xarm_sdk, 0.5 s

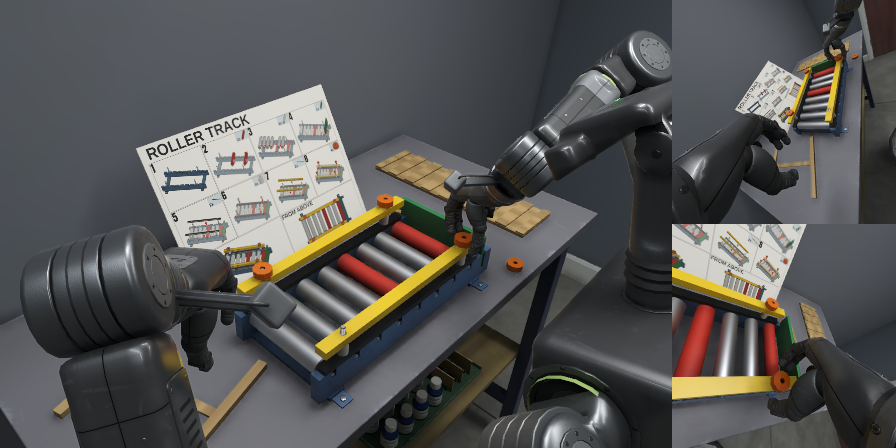R 389 -124 124, 0 1 -100, 87 -50 0, 50, tips 15 13 124, 24 78 125, 7 78 126, -10 40 66, -21 39 60. L 360 400 282, 11 -13 -99, -63 76 -17, 38, tips 15 -20 124, 24 -73 125, 6 -73 125, -10 -40 66, -22 -39 60. Base. Camera -3 609 693, 57 -60 -56, -71 -70 2
right.set_servo_cartesian([388.8, -123.8, 124.2, -180.0, -0.4, 60.3])
right.set_gripper_position(446)
right.move_thumb(14.7, 13.0, 124.4)
right.move_index(23.8, 78.3, 125.4)
right.move_middle(6.6, 78.5, 125.7)
right.move_ring(-9.6, 40.4, 65.7)
right.move_little(-21.3, 38.8, 59.5)
left.set_servo_cartesian([360.0, 399.7, 281.7, -170.2, 0.2, -140.4])
left.set_gripper_position(340)
left.move_thumb(14.9, -20.0, 124.1)
left.move_index(23.9, -73.4, 125.5)
left.move_middle(6.0, -73.3, 125.0)
left.move_ring(-10.1, -40.1, 65.7)
left.move_little(-21.7, -39.4, 59.5)
base.move(0.0, 0.0, 0.0)

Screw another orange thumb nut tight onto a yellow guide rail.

right.set_servo_cartesian([411.6, -125.5, 125.0, -179.9, -0.3, 60.3])
right.set_gripper_position(425)
right.move_thumb(14.8, 15.1, 124.4)
right.move_index(23.7, 78.5, 125.4)
right.move_ring(-9.6, 40.5, 64.9)
right.move_little(-20.9, 39.0, 58.9)
left.set_servo_cartesian([359.8, 399.9, 281.6, -170.2, 0.2, -140.4])
left.set_gripper_position(338)
left.move_thumb(15.5, -19.7, 124.1)
left.move_middle(6.3, -72.7, 125.0)
left.move_ring(-10.2, -40.1, 65.8)
left.move_little(-21.4, -39.5, 59.5)
base.move(-0.1, -0.1, 0.0)
